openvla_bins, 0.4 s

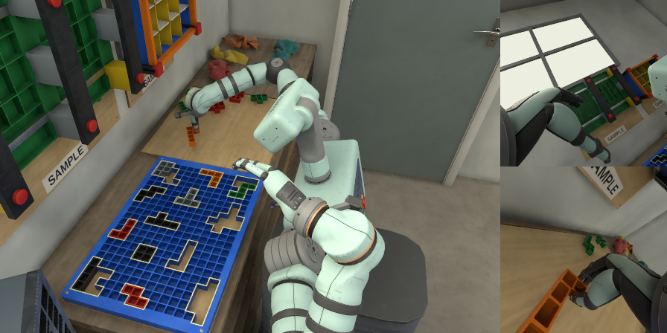R -211 -151 1521, -2 76 65, -21 -64 74, 20, tips 13 23 104, 18 55 105, 4 56 105. L 12 32 701, -51 2 86, 57 75 32, 81, tips 13 10 103, 18 -89 104, 3 -90 105. Base. Camera 954, 2 -76 -65

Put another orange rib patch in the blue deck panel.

128 162 87 129 83 88 15 128 128 128 128 128 128 128 128 128 128 128 128 128 128 128 255 128 128 128 128 128 128 128 128 128 128 128 128
